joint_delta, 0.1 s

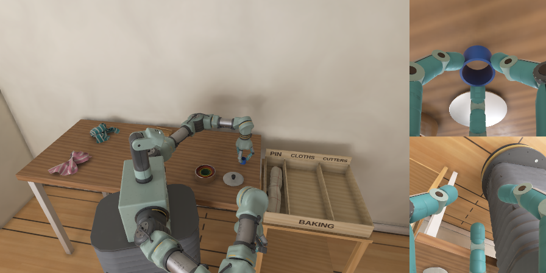R joints 125 60 -96 120 -108 128 38, 365 -290 1041, -1 0 -100, -94 35 1, 49, tips 0 -32 146, 28 16 147, -28 16 146. L joints 97 49 -91 79 -125 116 -18, 562 354 908, 1 0 -100, 98 -18 1, 33, tips 0 24 146, 21 -12 146, -22 -12 146. Torso joints 266. Base. Camera 141 -808 1880, 14 82 -55, 98 -18 -2

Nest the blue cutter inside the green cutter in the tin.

Rt500500500i500500500m500500500 L539541502600503545537485t500492497i489506495m511506496 B500500500
